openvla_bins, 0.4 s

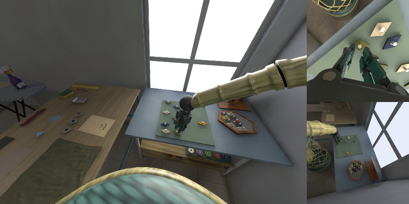R 181 178 707, -1 74 67, -44 -60 67, 23. Camera 669, 0 -75 -67

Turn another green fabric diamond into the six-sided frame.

127 136 135 128 128 128 52
